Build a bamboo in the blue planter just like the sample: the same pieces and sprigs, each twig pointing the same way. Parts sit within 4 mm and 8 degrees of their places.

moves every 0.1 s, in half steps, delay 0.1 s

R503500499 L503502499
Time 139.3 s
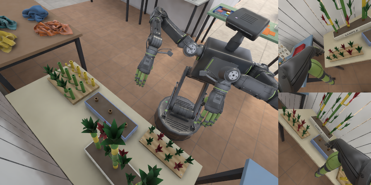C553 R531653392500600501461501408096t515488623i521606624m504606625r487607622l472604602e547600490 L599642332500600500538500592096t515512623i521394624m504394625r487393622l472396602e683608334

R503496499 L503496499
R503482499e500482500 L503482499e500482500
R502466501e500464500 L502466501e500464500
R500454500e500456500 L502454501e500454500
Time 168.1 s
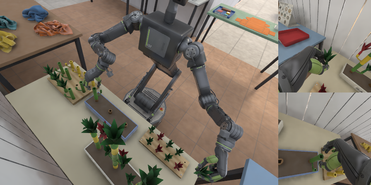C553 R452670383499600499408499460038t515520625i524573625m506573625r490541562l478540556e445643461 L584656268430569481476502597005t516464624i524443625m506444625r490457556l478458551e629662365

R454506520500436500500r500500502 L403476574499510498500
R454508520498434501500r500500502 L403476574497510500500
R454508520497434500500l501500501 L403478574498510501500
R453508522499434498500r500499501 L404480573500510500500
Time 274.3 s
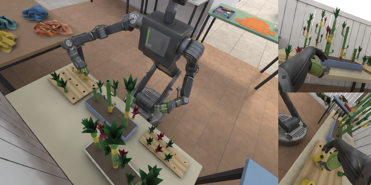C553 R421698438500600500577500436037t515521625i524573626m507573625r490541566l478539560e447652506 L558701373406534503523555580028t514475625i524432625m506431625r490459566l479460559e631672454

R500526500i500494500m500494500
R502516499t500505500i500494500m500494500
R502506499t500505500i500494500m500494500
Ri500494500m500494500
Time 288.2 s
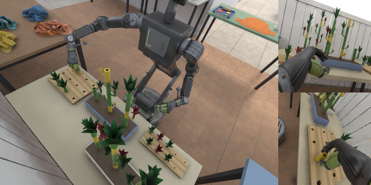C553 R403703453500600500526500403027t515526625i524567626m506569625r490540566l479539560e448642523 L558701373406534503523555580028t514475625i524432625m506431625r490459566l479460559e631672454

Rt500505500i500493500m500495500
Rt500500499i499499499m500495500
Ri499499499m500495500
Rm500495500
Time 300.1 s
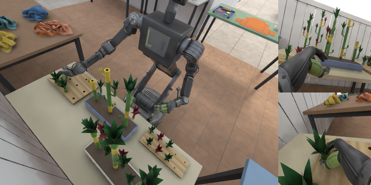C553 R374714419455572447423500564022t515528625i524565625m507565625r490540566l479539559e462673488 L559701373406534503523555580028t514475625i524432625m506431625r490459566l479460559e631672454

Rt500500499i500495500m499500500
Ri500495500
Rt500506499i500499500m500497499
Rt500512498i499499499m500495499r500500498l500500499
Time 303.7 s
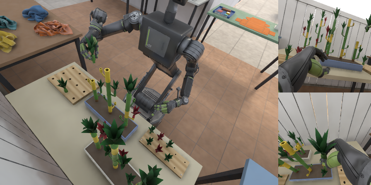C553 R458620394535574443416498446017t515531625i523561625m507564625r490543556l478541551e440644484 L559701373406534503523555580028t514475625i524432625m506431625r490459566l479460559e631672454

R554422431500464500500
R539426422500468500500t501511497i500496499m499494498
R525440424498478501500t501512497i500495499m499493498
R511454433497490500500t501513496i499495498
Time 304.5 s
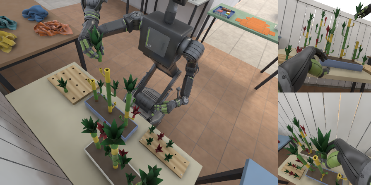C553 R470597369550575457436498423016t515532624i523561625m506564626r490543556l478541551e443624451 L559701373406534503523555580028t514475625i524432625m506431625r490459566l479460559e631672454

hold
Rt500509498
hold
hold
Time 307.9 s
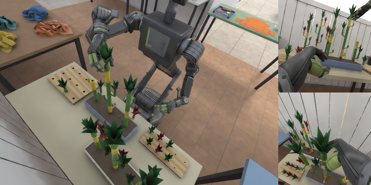C553 R480606360546579459436497423038t515520624i524572625m506574625r490540560l478540554e448626444 L559701373406534503523555580028t514475625i524432625m506431625r490459566l479460559e631672454

Rr500500502l500500502
Rr500500502
R497500503r500500502
R486496512r500500502l501500501
R474492525
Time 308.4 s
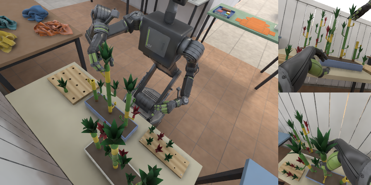C553 R479606361546579459436497423037t515521624i524573625m506573625r490540564l478540558e447626444 L559701373406534503523555580028t514475625i524432625m506431625r490459566l479460559e631672454

R466486531
R462486535r500500501l500499501
R448516544500502500500
R434556555499504498500
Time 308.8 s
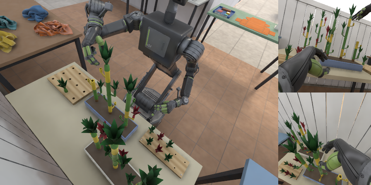C553 R473603367546579459436497423037t515521624i524573625m506573625r490540566l479539559e444626449 L559701373406534503523555580028t514475625i524432625m506431625r490459566l479460559e631672454

R428576561499506498500
R427580562499508498500e485556604
R427578562500508497500
R427578562500508497500
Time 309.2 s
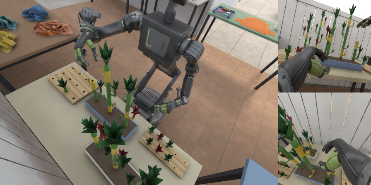C553 R457617379544578456433496426037t515521624i524573625m506573625r490540566l479539560e440638469 L558701373406534503523555580028t514475625i524432625m506431625r490459566l479460559e631672454

R425578560499510498500
R427580562499510498500
R427578562500508497500
R427578562500508497500
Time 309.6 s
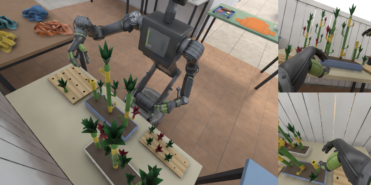C553 R439636395543577452427497431037t515521624i524573625m506573625r490540566l479539560e442647493 L559701373406534503523555580028t514475625i524432625m506431625r490459566l479460559e631672454

R427580562499510498500
R428578561499510498500
R427578562499510498500
R425578560499510498500
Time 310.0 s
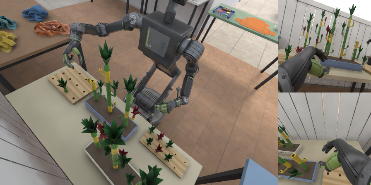C553 R423653409541575448423498436037t515521624i524573625m506573625r490540566l479539560e448650511 L559701373406534503523555580028t514475625i524432625m506431625r490459566l479460559e631672454

R427580562500510497500
R428580561500508497500
R427582556499508498500
R428588548499510498500
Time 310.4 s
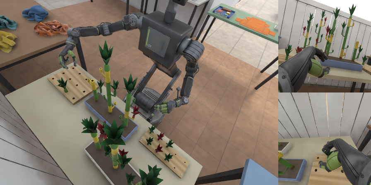C553 R406670422539574445419499441037t515521624i524573625m506573625r490540566l479539560e453652520 L559701373406534503523555580028t514475625i524432625m506431625r490459566l479460559e631672454

R432596531499510498500
R438602510499510498500
R449606480500508497500
R461600457500508500500
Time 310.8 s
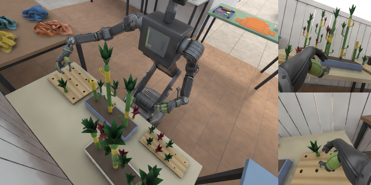C553 R391691427536572441415500447037t515521624i524573625m506573625r490540566l479539560e456659515 L558701373406534503523555580028t514475625i524432625m506431625r490459566l479460559e631672454

R473586447
R485568448501502502500
R492544457
R497528471
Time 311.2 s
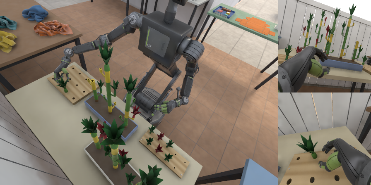C553 R386708417536572440414500449037t515521624i524573625m506573625r490540566l479539560e454664497 L558701373406534503523555580028t514475625i524432625m506431625r490459566l479460559e631672454

R500514484
hold
hold
hold
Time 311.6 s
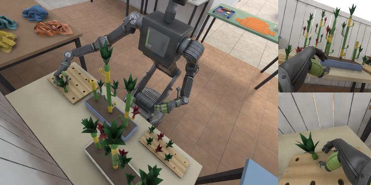C553 R386710414535572440414500449037t515521624i524573625m506573625r490540566l479539560e454665492 L558701373406534503523555580028t514475625i524432625m506431625r490459566l479460559e631672454

hold
R507506486
R514512473
R519514463
R519514463t500504500i500496500m500495500
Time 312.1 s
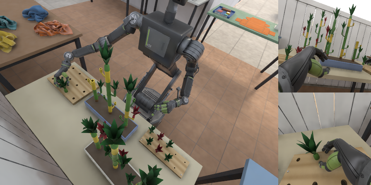C553 R387712411535572440414500449037t515521624i524573625m506573625r490540566l479539560e455666491 L558701373406534503523555580028t514475625i524432625m506431625r490459566l479460559e631672454

R515512469
R512508477i500496500m500495500
R508506488t500503500i500496500m500495500
Ri500496500m500495500
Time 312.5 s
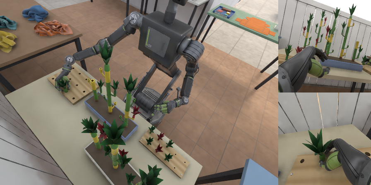C553 R390714405535572440414500450029t515524624i524569625m506568625r490540566l479539560e456667487 L558701373406534503523555580028t514475625i524432625m506431625r490459566l479460559e631672454

R500502500t499503500i500496500m500495500
Rt499503500i500496500m500495500
Rt500503500i500496500m500495500
Rt500498500i500496500m501500500
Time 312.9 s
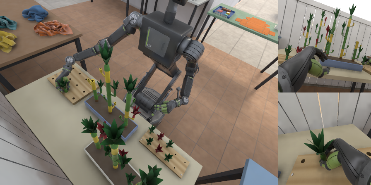C553 R391714404535572440414499450022t515527624i524564625m506563625r490540566l479539560e456667487 L559701373406534503523555580028t514475625i524432625m506431625r490459566l479460559e631672454

Ri500496500m500501499
Rt500499500i500496500
Ri500496500
R500498500i500495500
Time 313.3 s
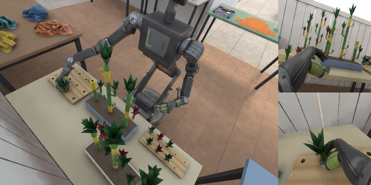C553 R391714404535572440414500449021t515525624i524560625m506563625r490540566l479539560e456667487 L558701373406534503523555580028t514475625i524432625m506431625r490459566l479460559e631672454

R500484500t500503500i499499500
R500470500t501508499i499499499m500498500r500500498l500501498
R502468499t501507499r500500497l501500497
R502472499i500497499m500497500l501500497
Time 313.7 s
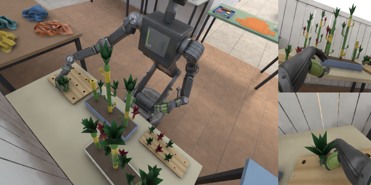C553 R391711405535572440414499450019t515526624i524558626m506563625r490540566l478539559e456667489 L558701373406534503523555580028t514475625i524432625m506431625r490459566l479460559e631672454

R500484500t500506499i499495499m500497499r500500497l501501497
Rt500507499m500496499r500500497l501500497
Rt500508498i499495498l500500498
Rt501509498i499494498m500496498r500500497l500500498
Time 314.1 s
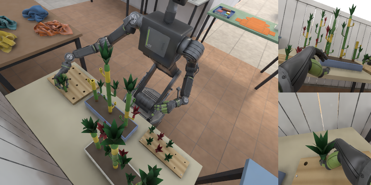C553 R391707405535572440414500450018t515527624i523558626m506562625r490540562l479540555e455666491 L558701373406534503523555580028t514475625i524432625m506431625r490459566l479460559e631672454

Rl500501498
hold
R502498499i499495499r500501498l500501498
R503484497
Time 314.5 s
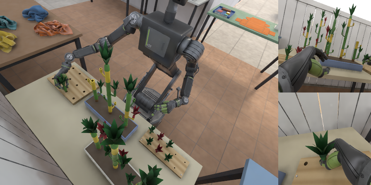C553 R391707405535572440414500450017t515527624i524557625m506561625r490540559l479540553e455666491 L558701373406534503523555580028t514475625i524432625m506431625r490459566l479460559e631672454

R510464497
R533444493502502499500r500501499l500501499
R555430490503502500500
R569420486504502502500t501510498i499494498m500495499
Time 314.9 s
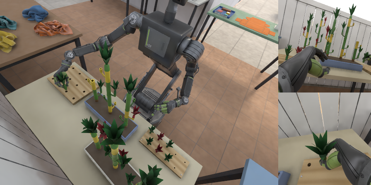C553 R394699404534572440413500450017t515527624i524557626m506561625r490541557l478541552e455666495 L558701373406534503523555580028t514475625i524432625m506431625r490459566l479460559e631672454

R572416483506502500500t501511498r499501499
R577414482504502499500t501512497i499493497m499494498
R577414482504502499500r500501499
R577414482506504500500
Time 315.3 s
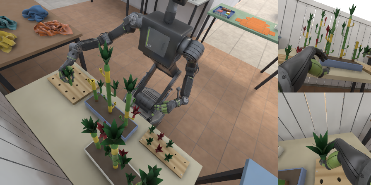C553 R410681401532575442412501452017t515528625i524557626m507561625r490542556l478542551e455664503 L559701373406534503523555580028t514475625i524432625m506431625r490459566l479460559e631672454

R574414482506504500500i499494498m500495498
R574414482504502499500
R575414484506502498500
R572416483507502499500
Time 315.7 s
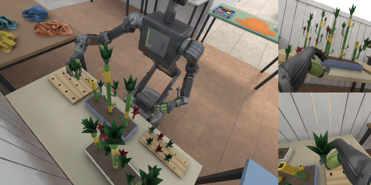C553 R426662397529577444410502456016t515528624i524557625m506561625r490543556l478542551e453662500 L559701373406534503523555580028t514475625i524432625m506431625r490459566l479460559e631672454

R570418483
R562432484504500499500
R551450489
R532480491
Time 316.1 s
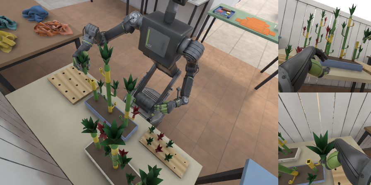C553 R441644394528579446409503458016t515528624i524557625m506561625r490543556l478542551e447657488 L559701373406534503523555580028t514475625i524432625m506431625r490459566l479460559e631672454

R516506497
R507512499t501510497i499495498
Rt501509498i499496499m500496499
hold
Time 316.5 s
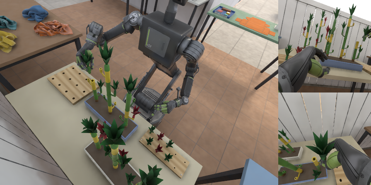C553 R446643394528580447409504458016t515528624i524557625m506561625r490543556l478542551e447656485 L559701373406534503523555580028t514475625i524432625m506431625r490459566l479460559e631672454

hold
hold
R506502485501500502500
R514504470
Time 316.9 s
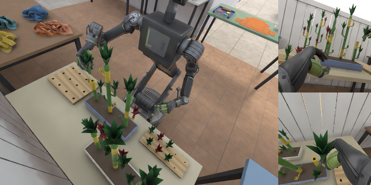C553 R446643393529580447410504457017t515527624i524557626m506561626r490543556l478542551e447657485 L559701373406534503523555580028t514475625i524432625m506431625r490459566l479460559e631672454

R520506462
R522506461502500499500
R519508463
R514508470
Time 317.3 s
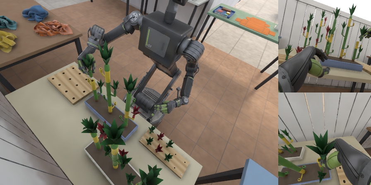C553 R449643387528580447410504457017t515527624i524557626m506561626r490543556l478542551e448657477 L559701373406534503523555580028t514475625i524432625m506431625r490459566l479460559e631672454

R507510484
R503510495
R502512499
R502514499
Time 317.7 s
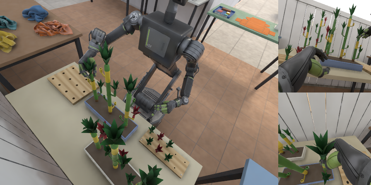C553 R452645382528580448410504458017t515527624i524557626m506561626r490543556l478542551e449658474 L559701373406534503523555580028t514475625i524432625m506431625r490459566l479460559e631672454

R500516500
R498514501
R500508500
hold
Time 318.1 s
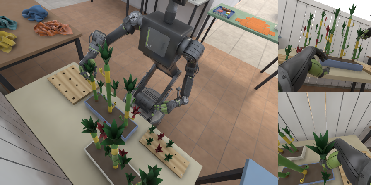C553 R452648382529580448410504457017t515527624i524557626m506561626r490543556l478542551e450659475 L559701373406534503523555580028t514475625i524432625m506431625r490459566l479460559e631672454

hold
hold
hold
R500508500
R500516500
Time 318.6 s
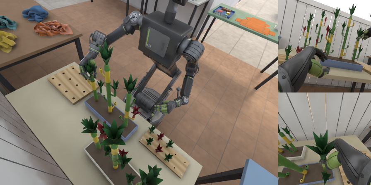C553 R452648382528580447410504458017t515527624i524557626m506561626r490543556l478542551e450659475 L559701373406534503523555580028t514475625i524432625m506431625r490459566l479460559e631672454

R500518500
R500514500t501506499i499496499m500496499
R500508500t500502500i500499500m500499500
Rt500499500i500501500m500501500
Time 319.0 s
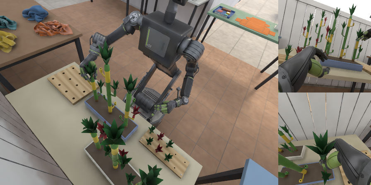C553 R452651382529580447410504457017t515527625i524557626m506561626r490543556l478542551e451661477 L559701373406534503523555580028t514475625i524432625m506431625r490459566l479460559e631672454

R500504500t500497500i500504500m500504500
Rt500495500i500506500m500506500
Rt500490499i500516499m500512499r500500503l500499504
Rt500495500i500513500m500509500r500499504l500499503
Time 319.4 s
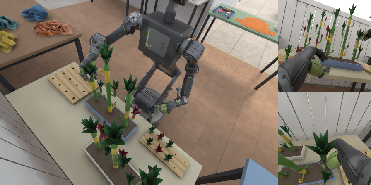C553 R452652382529580448410504457024t515524625i524561626m506565626r490543556l478542551e451661477 L559701373406534503523555580028t514475625i524432625m506431625r490459566l479460559e631672454

Rt500499500i500508500m500505500r500498507l501498506
Rr500499504l500499503
Rt500502500r499501503l500500503
Rr500500502l500500502
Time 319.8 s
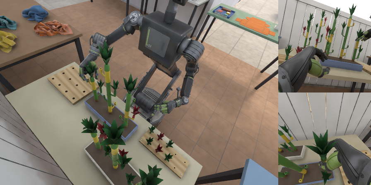C553 R452652382529580448410504457038t515520625i524573626m507573625r490541563l478540557e451661477 L559701373406534503523555580028t514475625i524432625m506431625r490459566l479460559e631672454

Rr500500502
R498500501
R492498515r500499501l501500501
R483494530r500499501
R476490543e485486544
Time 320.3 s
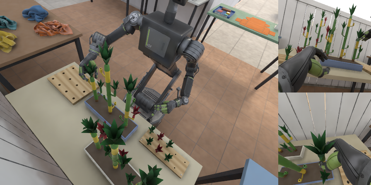C553 R451651384529580448410504457037t515520625i524573626m507573625r490541565l479539559e451661478 L559701373406534503523555580028t514475625i524432625m506431625r490459566l479460559e631672454

R471488553r500500501
R461488572502502496500
R460494586504504492500
R486524580505508481500
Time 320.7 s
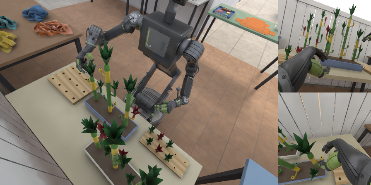C553 R444648398529580448409506459037t515520625i524573626m507573625r490540566l479540559e448658491 L559701373406534503523555580028t514475625i524432625m506431625r490459566l479460559e631672454

R520558561507512471500
R550582531509512467500
R567592509508510469500
R574594501503508482500
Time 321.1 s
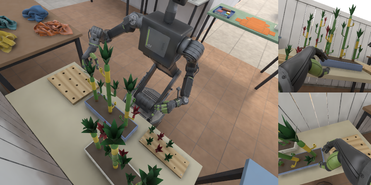C553 R448659409540576448409525466037t515520625i524573626m507573625r490541566l479540559e453661505 L559701373406534503523555580028t514475625i524432625m506431625r490459566l479460559e631672454

R577594501496506495500
R579594504489502509500
R579594504484500521500
R578590502482500531500
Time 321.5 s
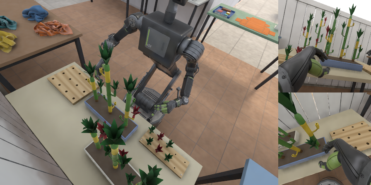C553 R467681410540572443409526468037t515520625i524573626m507573625r490541566l479540559e468672513 L559701373406534503523555580028t514475625i524432625m506431625r490459566l479460559e631672454

R575586502480498532500
R564578504485498526500
R549568503491500518500e584510528
R527550501e550504513
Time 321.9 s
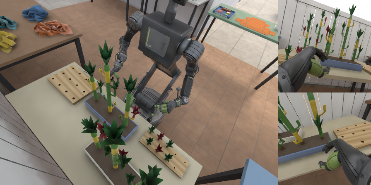C553 R482699410526571435406503465037t515520625i524573626m507573625r490541566l479540559e493678525 L559701373406534503523555580028t514475625i524432625m506431625r490459566l479460559e631672454

R510536499e524502506
R502520499498500501500e510500502
hold
hold
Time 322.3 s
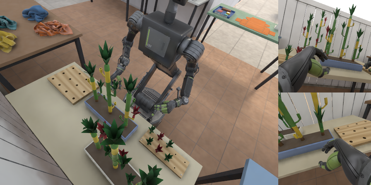C553 R485705410524571434406499465037t515520625i524573626m507573625r490541566l479540559e500679527 L559701373406534503523555580028t514475625i524432625m506431625r490459566l479460559e631672454

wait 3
R496504498
hold
R499502498
hold
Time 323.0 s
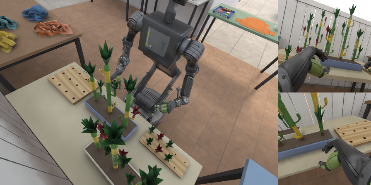C553 R484705410524571434406500465037t515520625i524573626m507573625r490541566l479540559e500679527 L559701373406534503523555580028t514475625i524432625m506431625r490459566l479460559e631672454

hold
B500501500
B500507500
B499518500
B498531500
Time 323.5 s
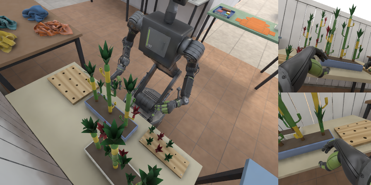C553 R485705409524571433406500465037t515520624i524573626m507573625r490541566l479540559e500679526 L559701373406535503523555580028t514475625i524432625m506431625r490459566l479460559e632672453

B497543500
B497552500
B497557500
B497559500
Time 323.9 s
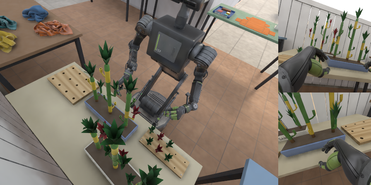C553 R502705397524571434406500465037t515520625i524573626m507573625r490541566l479540559e515679515 L576701360406534503523555580028t514475625i524432625m506431625r490459566l479460559e646672443

B497558500
B497554500
B497547500
B498538500
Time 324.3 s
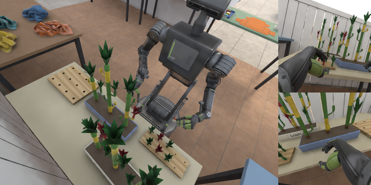C553 R522705381524571434406499465037t515520625i524573626m507573625r490541566l479540559e535679500 L596701345406534503523555580028t514475625i524432625m506431625r490459566l479460559e666672428

B499526500
B500513500
hold
hold
